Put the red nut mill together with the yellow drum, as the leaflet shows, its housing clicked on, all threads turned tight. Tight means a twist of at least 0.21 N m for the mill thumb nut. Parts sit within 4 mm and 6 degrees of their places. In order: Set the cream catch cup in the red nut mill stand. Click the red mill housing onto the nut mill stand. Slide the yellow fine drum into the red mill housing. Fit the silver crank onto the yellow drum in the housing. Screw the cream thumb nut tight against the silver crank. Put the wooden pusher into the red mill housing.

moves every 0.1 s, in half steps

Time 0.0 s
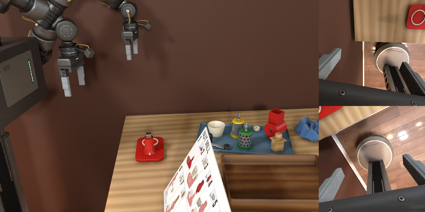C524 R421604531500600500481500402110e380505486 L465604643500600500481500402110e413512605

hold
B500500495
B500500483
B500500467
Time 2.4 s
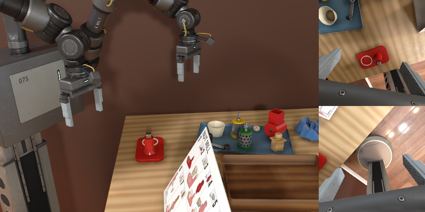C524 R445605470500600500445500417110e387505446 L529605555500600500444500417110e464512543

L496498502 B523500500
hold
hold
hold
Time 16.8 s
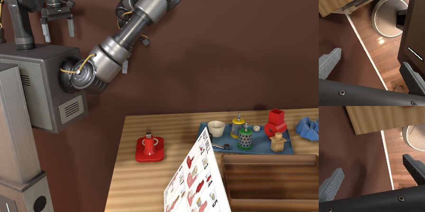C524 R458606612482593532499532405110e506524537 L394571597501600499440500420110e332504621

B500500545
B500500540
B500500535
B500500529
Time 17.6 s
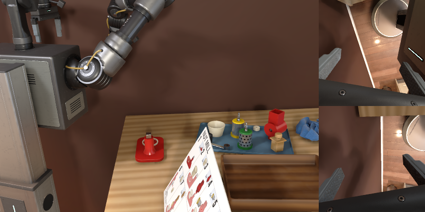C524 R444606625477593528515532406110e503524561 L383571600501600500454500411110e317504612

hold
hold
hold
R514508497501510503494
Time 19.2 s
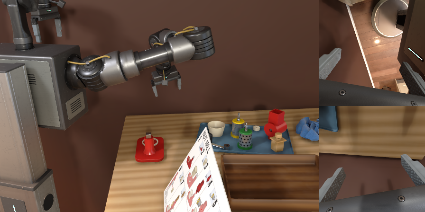C524 R506641613510589543404520481104e534567535 L383571600501600500454500411110e316504612

R615562474501576513500
R612562475501576513500
R612564475501578513500
R613564473502576511500
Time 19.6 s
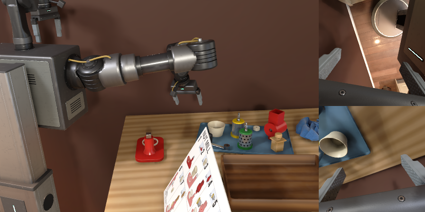C524 R534657606524591532410509544104e536576529 L383571600501600500454500411110e316504612

R613564473502576511500e504536498
R609562473501574513500
R596554476502568511500
R573540485503552507500
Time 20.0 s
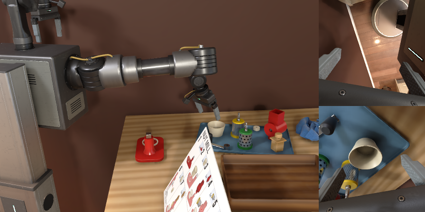C524 R556670600530594518444501583104e536583530 L383571600501600500454500411110e316504612

R545524492502532504500
R520510499501514503500
R506502502500504500500
hold
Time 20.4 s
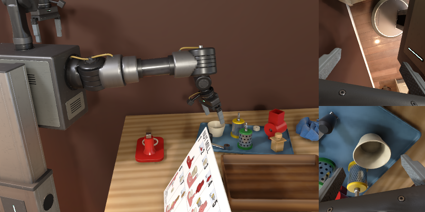C524 R560672600530594516453500588104e536584533 L383571600501600500454500411110e316504612

hold
hold
hold
R501514503
R504532505
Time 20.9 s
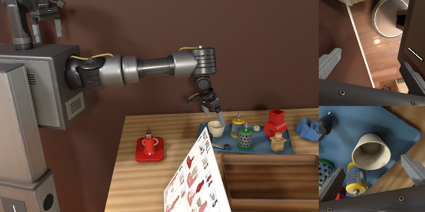C524 R560673600530594516453500588104e536584533 L383571600501600500454500411110e316504612

R510544507
R513548509
R513544506
R509532504
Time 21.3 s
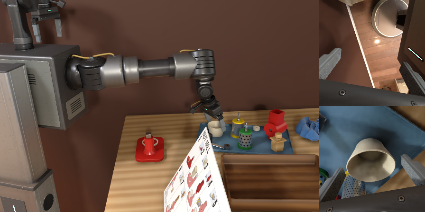C524 R563684602530594516453500588104e536587538 L383571600501600500454500411110e316504612

R504516501
hold
R500498500
R499500502500500500474
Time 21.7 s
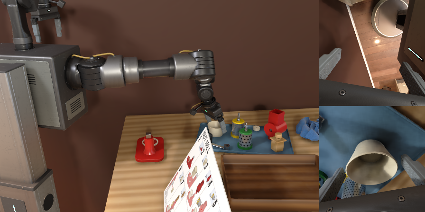C524 R563685602530594516453500588104e536588538 L383571600501600500454500411110e316504612

R499500502
hold
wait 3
R500498500500500500494
hold
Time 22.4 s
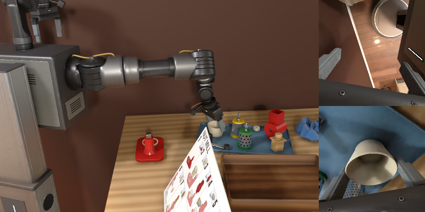C524 R563685602530594516453500588083e536588539 L383571600501600500454500411110e316504612

hold
R500500500
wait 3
R500480500
R496456499502502501500
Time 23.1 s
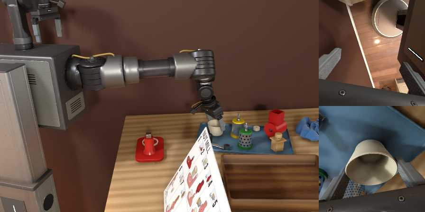C524 R563682602530594516453500588083e536588538 L383571600501600500454500411110e316504612

R474438492502512504500
R447432485501526506500
R415450478501548506500
R388474469499566504500
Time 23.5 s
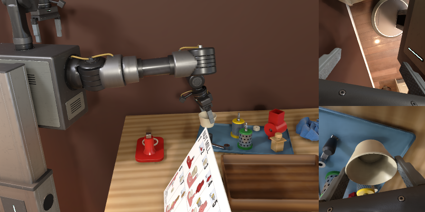C524 R549671598530595510478496598083e536584535 L383571599501600500454500411110e316504612

R378490465496572502500
R378496465496572502500e485472582
R375498467496572502500e473448603
R371496469496572502500e459434615
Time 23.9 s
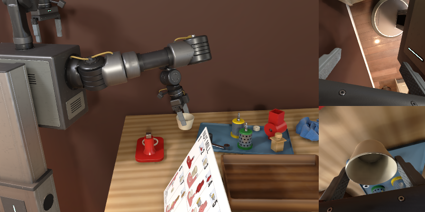C524 R522670591530595493531497595083e533577551 L383571600500600500454500411110e316504612

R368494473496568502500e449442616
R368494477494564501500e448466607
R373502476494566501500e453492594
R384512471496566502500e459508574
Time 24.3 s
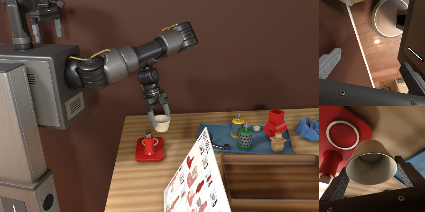C524 R495669586523595478573499569083e523570574 L382571600501600500454500411110e316504612

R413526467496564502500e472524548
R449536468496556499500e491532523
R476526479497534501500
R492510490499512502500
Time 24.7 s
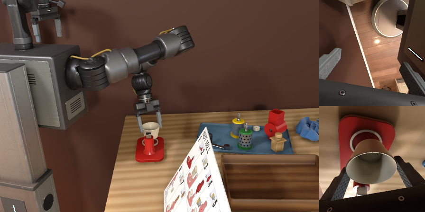C524 R485675581514594470591500541078e519574581 L383571600501600500454500411110e316504612

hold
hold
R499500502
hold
